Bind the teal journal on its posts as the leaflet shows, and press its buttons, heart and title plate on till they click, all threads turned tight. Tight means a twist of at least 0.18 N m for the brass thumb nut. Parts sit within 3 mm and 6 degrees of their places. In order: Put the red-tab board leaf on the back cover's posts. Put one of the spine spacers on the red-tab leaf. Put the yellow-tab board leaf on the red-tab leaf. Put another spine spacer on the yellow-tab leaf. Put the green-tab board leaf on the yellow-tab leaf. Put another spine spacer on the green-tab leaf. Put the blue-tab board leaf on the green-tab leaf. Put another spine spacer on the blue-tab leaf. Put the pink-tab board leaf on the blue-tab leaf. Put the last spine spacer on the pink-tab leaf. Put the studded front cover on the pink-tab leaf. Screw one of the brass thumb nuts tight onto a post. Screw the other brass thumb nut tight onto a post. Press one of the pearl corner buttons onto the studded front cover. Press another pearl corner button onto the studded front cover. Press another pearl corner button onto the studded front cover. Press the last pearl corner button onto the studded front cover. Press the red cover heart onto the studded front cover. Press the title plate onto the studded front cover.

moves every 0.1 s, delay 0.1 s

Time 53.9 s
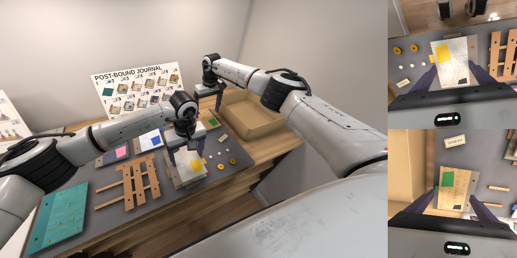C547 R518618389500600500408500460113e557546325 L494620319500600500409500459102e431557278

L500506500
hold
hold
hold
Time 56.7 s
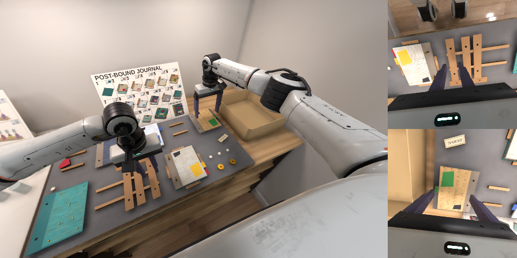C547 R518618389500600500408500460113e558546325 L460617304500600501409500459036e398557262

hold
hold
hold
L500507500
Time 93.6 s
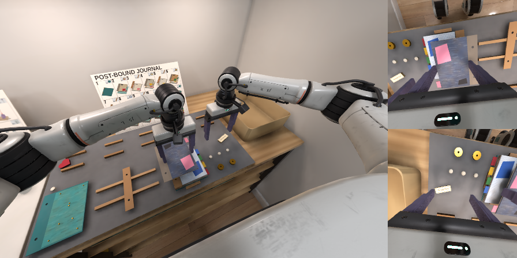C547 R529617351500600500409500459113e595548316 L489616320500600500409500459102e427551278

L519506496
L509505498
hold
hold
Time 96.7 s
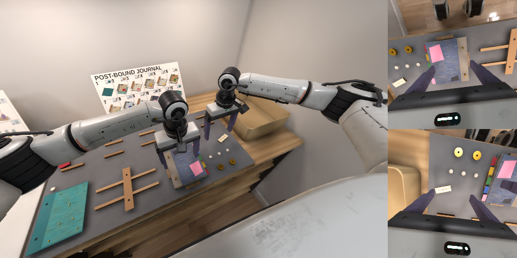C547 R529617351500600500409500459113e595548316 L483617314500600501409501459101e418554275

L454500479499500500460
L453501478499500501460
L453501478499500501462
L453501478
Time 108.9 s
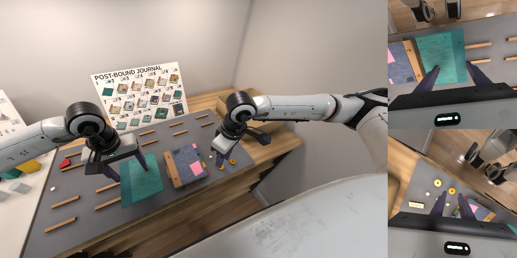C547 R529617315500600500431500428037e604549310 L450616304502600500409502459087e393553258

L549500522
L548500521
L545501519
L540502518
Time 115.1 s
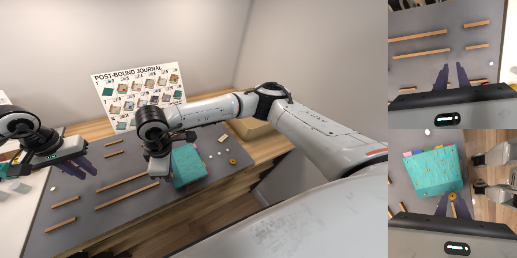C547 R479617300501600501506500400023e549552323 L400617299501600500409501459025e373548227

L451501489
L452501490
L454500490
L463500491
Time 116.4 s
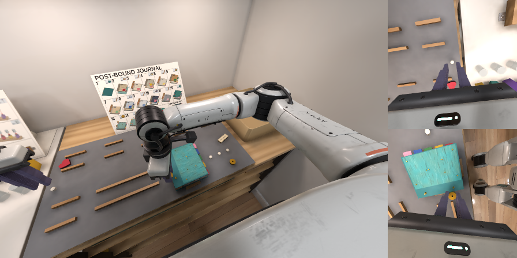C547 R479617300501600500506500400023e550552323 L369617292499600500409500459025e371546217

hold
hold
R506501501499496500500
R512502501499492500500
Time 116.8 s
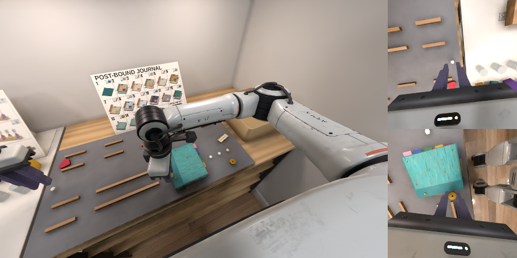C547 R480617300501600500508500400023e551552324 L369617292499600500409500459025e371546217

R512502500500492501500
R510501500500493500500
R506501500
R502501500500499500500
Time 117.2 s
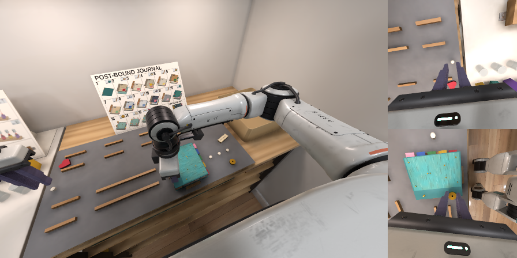C547 R484618301500600500518500402023e555552324 L369617292499600500409500459025e371546217

R500503500
R500506500
R500507500
R500506500
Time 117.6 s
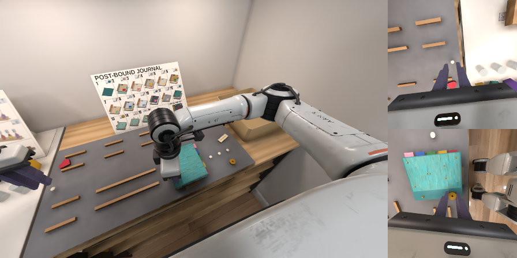C547 R484620301500600500518500402023e556553324 L369617292499600500409500459025e371546217

R500504500
hold
hold
R500501500500515500500
R500501500500532500500
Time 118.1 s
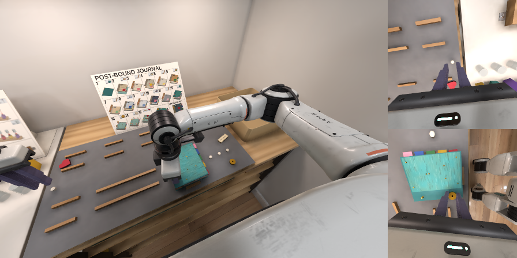C547 R484621301500600500515500401023e555554324 L369617292499600500409500459025e371546217

R500501500500545500500
R500501500500554500500
R500501500500558500500
R500501500500558500500
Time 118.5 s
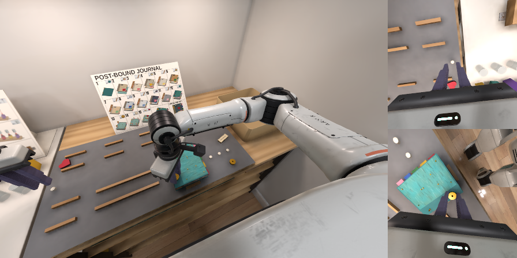C547 R484621301500600500446500416023e556557323 L369617292499600500409500459025e371546217

R500501500500558500500
R500501500500559500500
R500500500499559500500
R500500500499559500500
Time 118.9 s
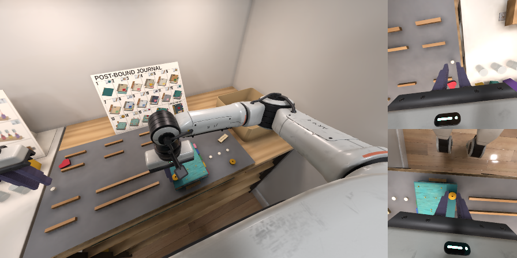C547 R484621301500600500401500489023e556561322 L369617292499600500409500459025e371546217

R500500500500558500500
R499500500500558500500
R499500500500558500500e501501500
R500500500500558500500
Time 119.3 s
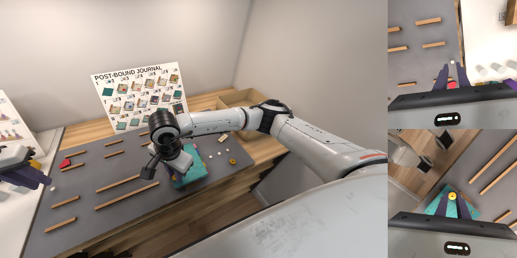C547 R484621301500600500429500571023e555564321 L369617292499600500409500459025e370546217

R500500500500558500500e501501500
R500500500500558500500e501498501 L500500500
R500500500500557500500
R500500500500557500500e501500500
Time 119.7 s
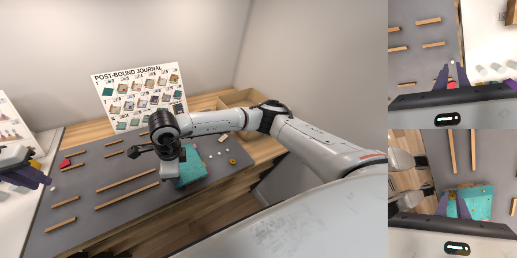C547 R484621301500600500510500600023e555565320 L369617292499600500409500459025e371546217

R500500500500558500500e501497501
R500500500500558500500
R500500500500558500500e500501500
R500500500500558500500e502497502
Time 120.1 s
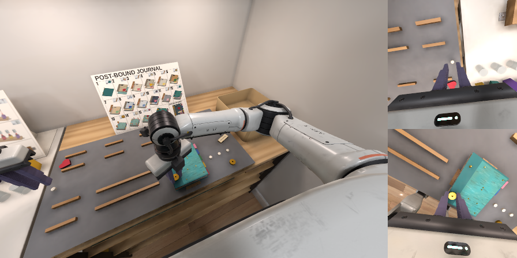C547 R484621301501600500583500555023e555565320 L369617292499600500409500459025e371546217

R500500500500558500500
R500500500500558500500e501500500
R500500500500558501500e501497501
R500500500500556501500
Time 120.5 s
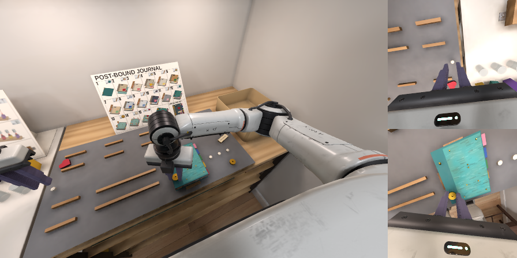C547 R484621300500600500595500470023e555564321 L369617292499600500409500459025e371546217

R500500500500548500500
R500500500500538500500
R500500500500522500500
hold
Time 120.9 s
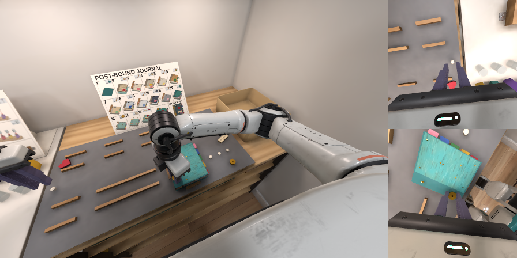C547 R484621300500600500557500418023e555567319 L369617292499600500409500459025e371546217

hold
R500500500500500500510
hold
hold
hold
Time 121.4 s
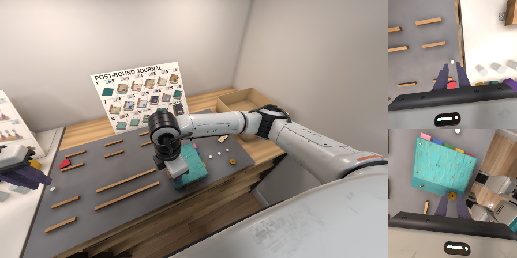C547 R484621300500600500555500416025e555567319 L369617292499600500409500459025e371546217

hold
hold
R500500500500498500500
R500500500500485500500
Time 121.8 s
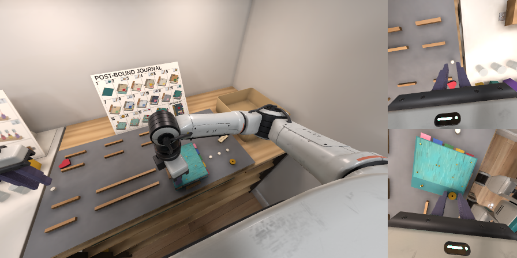C547 R484621300500600500556500417033e555567319 L369617292499600500409500459025e371546217

R500500500500469500500
R500500500500456500500
R500500500500447500500
R500500501500443500500
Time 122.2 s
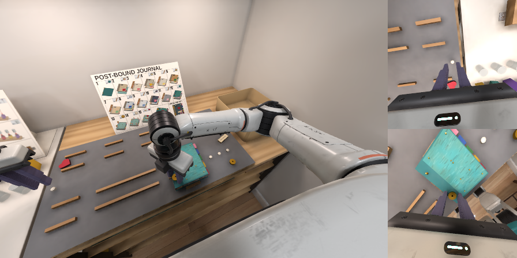C547 R484621300500600500590500456033e555565320 L369617292499600500409500459025e371546217

R500500500500442500500
R500500500500442500500
R500500500500442500500
R500500500500442500500
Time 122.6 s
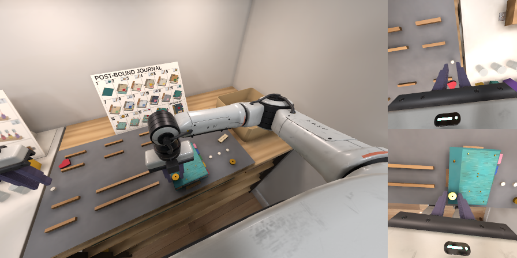C547 R484621301500600500586500552033e555559322 L369617292499600500409500459025e371546217

R500500500500442500500
R500500500500442500500
R500500500500443500500
R500500500500443500500
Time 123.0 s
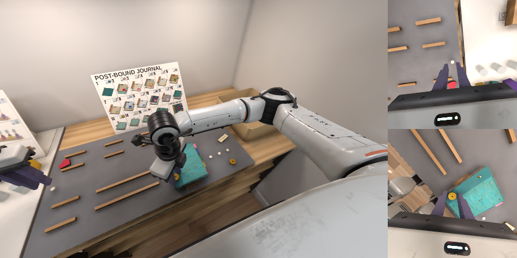C547 R484621301501600500514500599033e555555323 L369617292499600500409500459025e371546217

R500500500499442500500
R500500500499442500500
R500500500500442501500
R500500500500442500500
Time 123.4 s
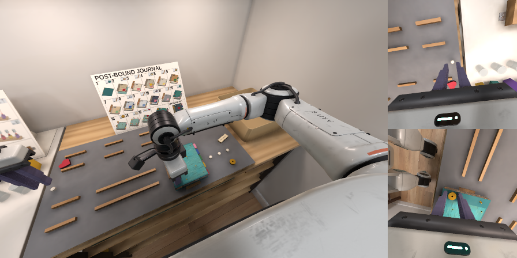C547 R484621301500600500432500573033e555551324 L369617292499600500409500459025e371546217

R500500500500442500500
R500500500500442500500
R501500500500442500500
R500500500500442500500
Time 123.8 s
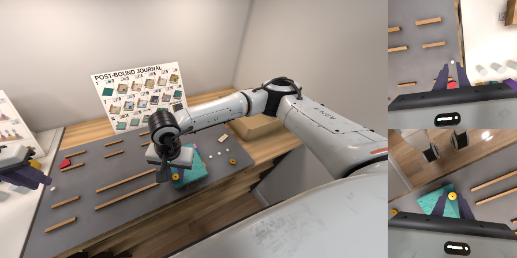C547 R484621301500600500400500493033e555548324 L369617292499600500409500459025e371546217

R500500500500443500500
R500500500500443500500
R500500500500442500500
R500500500500442500500
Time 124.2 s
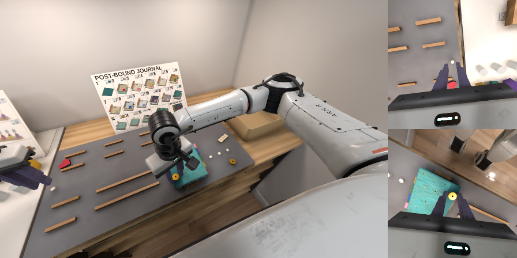C547 R484621301500600499443500418033e555546325 L369617292499600500409500459025e371546217

R500500500500444500500
R500499500500451500500
R500499500500462500500
R500500500500479500500
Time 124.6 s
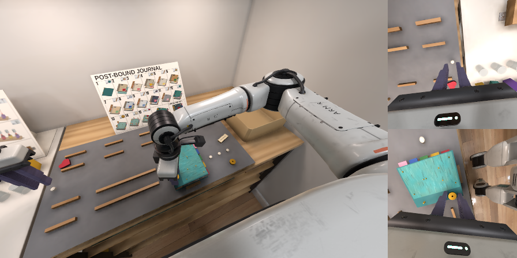C547 R484621301500600499513499401033e554544325 L369617292499600500409500459025e371546217

hold
hold
R500500500500500500483
hold
hold
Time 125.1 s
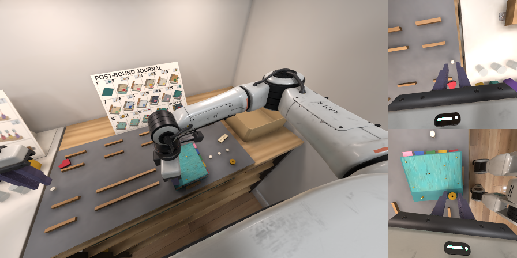C547 R484621301501600499519499402033e554544325 L369617292499600500409500459025e371546217

hold
hold
hold
R500500500501503500500
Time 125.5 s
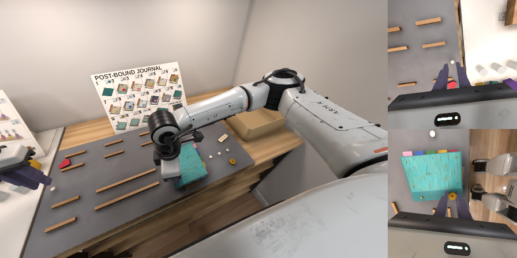C547 R484621301501600499519499402025e554544325 L369617292499600500409500459025e371546217

R500500500501516501500
R500500500500530501500
R500500500500544500500
R500500500500553500500
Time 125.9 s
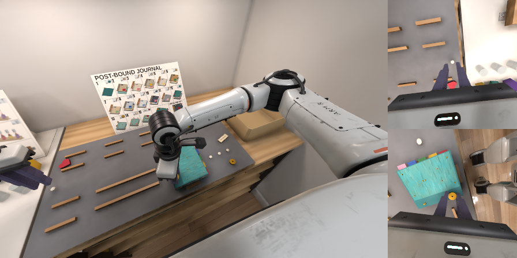C547 R484621301500600500476500403025e555545325 L369617292499600500409500459025e371546217

R500500500500557500500e500501500
R500500500499558500500
R500500500499558500500
R500500500500558500500
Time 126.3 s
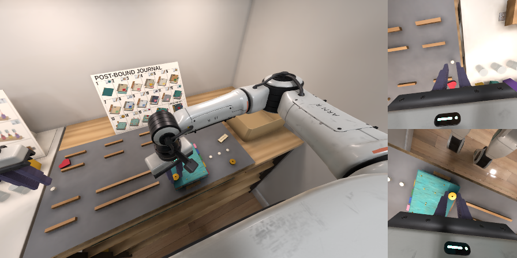C547 R484621301500600500410500457025e555547325 L369617292499600500409500459025e371546217

R500500500500558500500
R500500500500558500500
R500500500500558501500
R500500500500558501500
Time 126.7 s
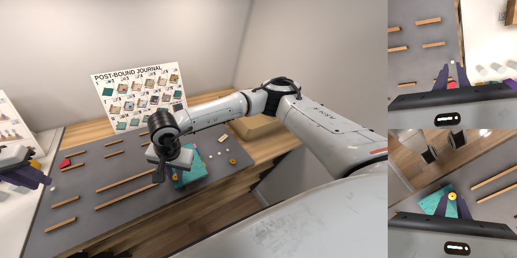C547 R484621301500600500410500543025e555550324 L369617292499600500409500459025e371546217

R500500500499558500500
R500500500499558500500
R500500500500558500500
R500500500500558500500
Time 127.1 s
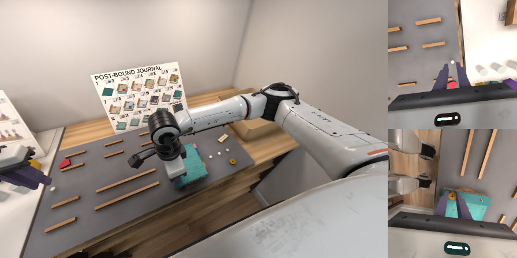C547 R484621301500600500466500594025e555553324 L369617292499600500409500459025e371546217

R500500500500558500500
R500500500500558500500
R500500500500558500500
R500500500500557500500
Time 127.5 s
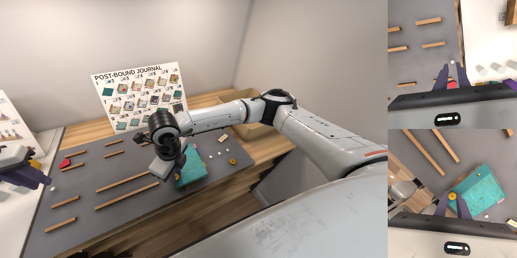C547 R484621301500600500561500579025e555558323 L369617292499600500409500459025e371546217

R500501500500557500500
R500501500500558501500
R500500500500558501500
R500500500499558500500
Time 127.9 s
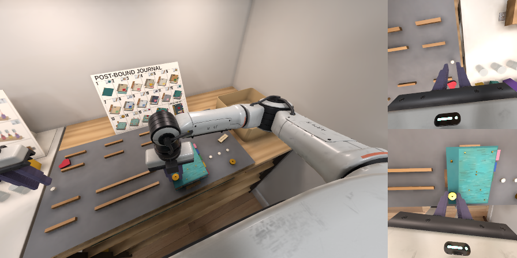C547 R484621301500600500600500503025e556562321 L369617292499600500409500459025e371546217

R500501500499558500500
R500501500500557500500
R500500500500549500500e499507497
R499500500500537500500
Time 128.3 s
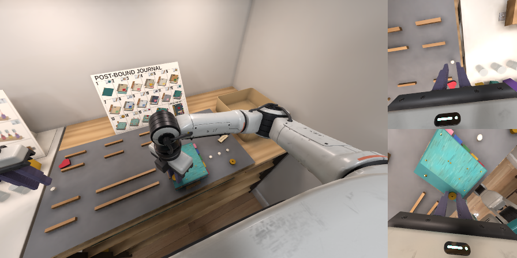C547 R484621301500600500569500428025e555567320 L369617292499600500409500459025e371546217

R499500500500521500500
hold
hold
hold
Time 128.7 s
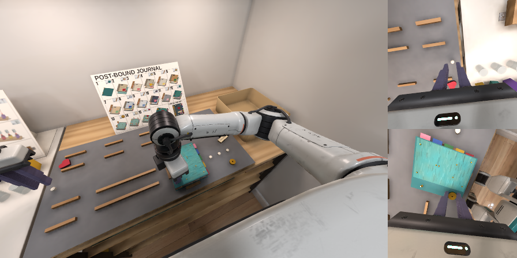C547 R484621301500600500555500416025e555568319 L369617292499600500409500459025e371546217

R500500500500500500510
R500500500500500500508
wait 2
R500500500500492500500
R500501500500477500500
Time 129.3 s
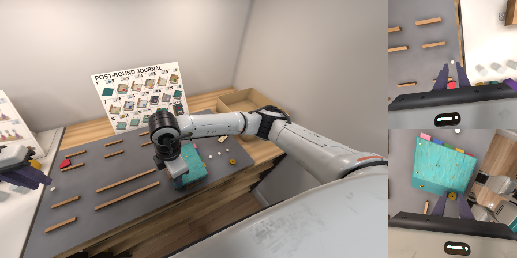C547 R484621301500600500556500417033e555568319 L369617292499600500409500459025e371546217

R500501500500462500500
R500500500500450500500
R500499500500444500500
R500500500500443500500
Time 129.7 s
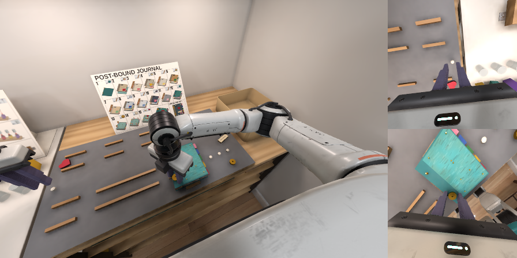C547 R484621301500600500594500466033e555563321 L369617292499600500409500459025e371546217

R500500500500443500500
R500500500500442500500
R501500500500442500500
R500500500500442501500
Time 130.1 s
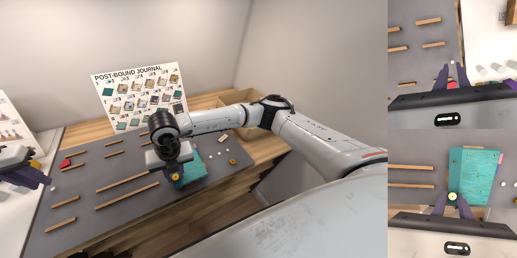C547 R484621301501600500586500552033e555559322 L369617292499600500409500459025e371546217

R500500500500442500500
R500500500500442500500
R500500500500442500500
R500500500500442500500
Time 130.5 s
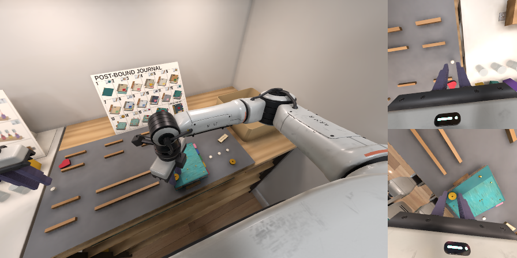C547 R484621301500600500514500599033e555555323 L369617292499600500409500459025e371546217

R500500500500442500500
R499499500500442500500
R500500500500443500500
R500500500500443500500
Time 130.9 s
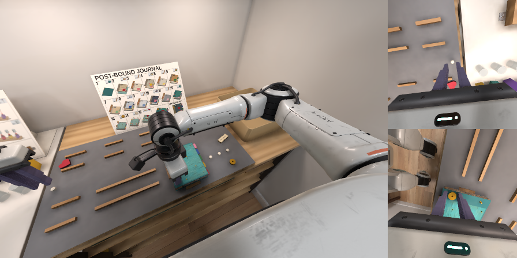C547 R484621301500600500432500573033e555551324 L369617292499600500409500459025e371546217

R500500500500442500500
R500500500500442500500
R500500500500442500500
R500500500500442500500
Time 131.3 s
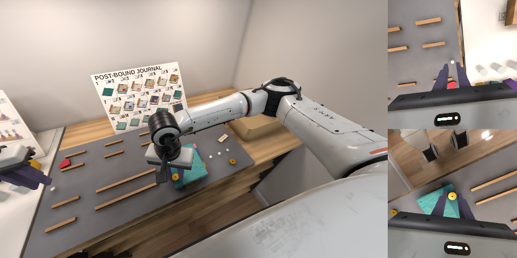C547 R484621301500600500400500493033e555548324 L369617292499600500409500459025e371546217

R500500500500442500500
R500500500500442500500
R500500499501442500500
R500500500501442500500
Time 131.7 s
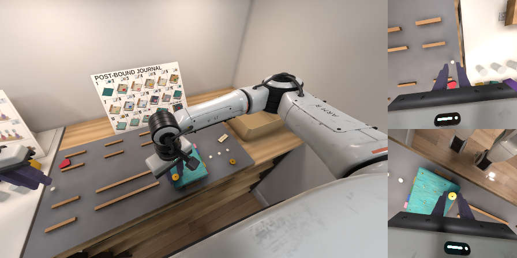C547 R484621301500600500443500418033e555546325 L369617292499600500409500459025e371546217

R500500500500448500500
R500500500500457500500
R500500500500470500500
R500500500500487500500
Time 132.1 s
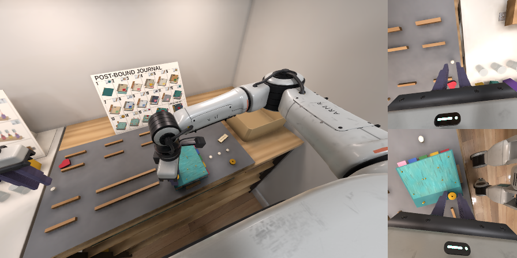C547 R484621300500600500512500401033e554544325 L369617292499600500409500459025e371546217

hold
hold
R501500500500500500483
hold
hold
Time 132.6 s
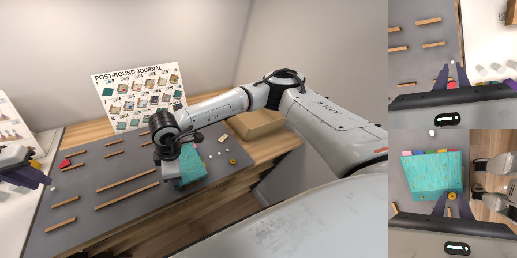C547 R484621300500600500519500402033e555544325 L369617292499600500409500459025e371546217

hold
hold
hold
R500500500500508500500
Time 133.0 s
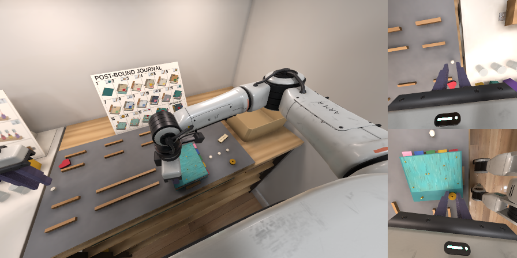C547 R484621301500600500518500402023e555544325 L369617292499600500409500459025e371546217

R500500500500523500492
R500499500500538500500
R500499500500550500500
R500500500500556500500e500501500
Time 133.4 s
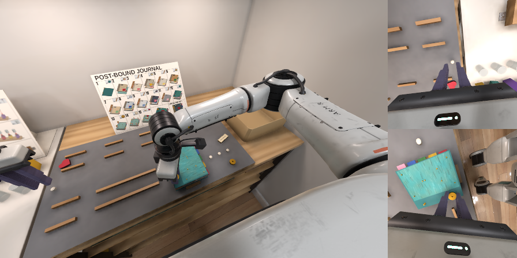C547 R484621300500600500476500403023e555546325 L369617292499600500409500459025e371546217

R500500500500557500500
R500500500500558500500
R500500500499558500500
R500500500499558500500
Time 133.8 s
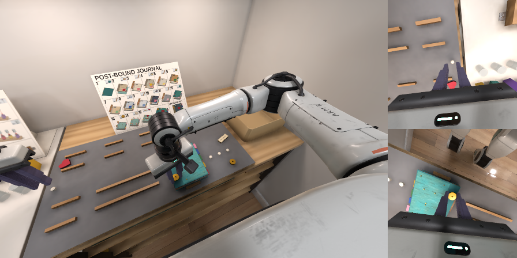C547 R484621300500600500410500457023e555547325 L369617292499600500409500459025e371546217

R500500501500558500500
R500500501500558500500
R500500501500558500500
R500500500500558500500
